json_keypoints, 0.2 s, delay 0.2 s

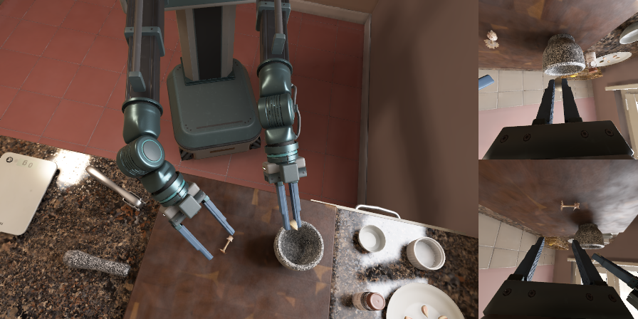R 904 -137 142, 64 48 -60, -60 80 0, 57. L 899 24 158, 84 2 -54, -2 100 0, 13. Camera 1011 -156 796, -39 14 -91, 21 98 6
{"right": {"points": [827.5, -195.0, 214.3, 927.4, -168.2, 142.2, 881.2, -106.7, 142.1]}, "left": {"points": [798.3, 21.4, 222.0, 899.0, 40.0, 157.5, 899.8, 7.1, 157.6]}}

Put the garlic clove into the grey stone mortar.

{"right": {"points": [834.1, -214.7, 223.0, 940.4, -193.0, 158.9, 899.3, -128.0, 158.8]}, "left": {"points": [853.8, 32.6, 200.5, 937.8, 44.3, 115.0, 938.2, 24.3, 115.0]}}
